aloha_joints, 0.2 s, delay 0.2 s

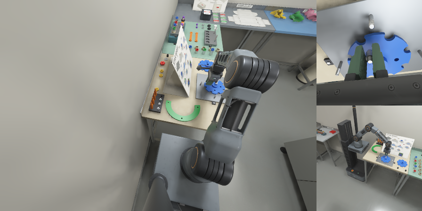R joints 6 40 84 0 56 -95, 585 -59 68, 1 -1 -100, 100 -1 1, 14. Torso joints 480. Base. Head 12 60. Camera 5 180 641, 49 10 -87, 21 -98 0
[0.110, 0.691, 1.469, -0.007, 0.974, -1.666, 0.15, 0.480, 0.000, 0.000, 0.000, 0.210, 1.049]

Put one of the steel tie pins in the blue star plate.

[0.124, 0.739, 1.401, 0.006, 0.994, -1.692, 0.00, 0.480, 0.000, 0.000, 0.000, 0.209, 1.048]
